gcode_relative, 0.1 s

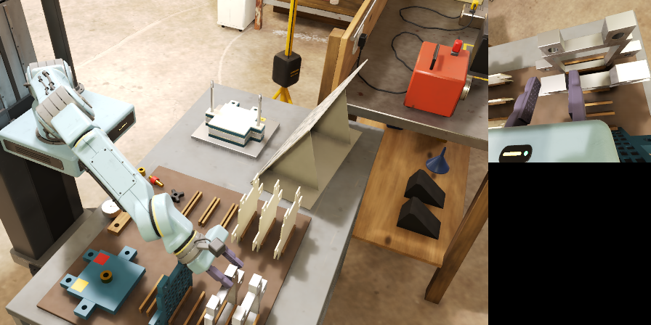R 802 -362 148, 80 0 -60, 0 -100 0, 42. Base. Camera 1027 -869 962, -28 69 -66, 91 40 4

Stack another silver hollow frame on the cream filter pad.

G4 P0
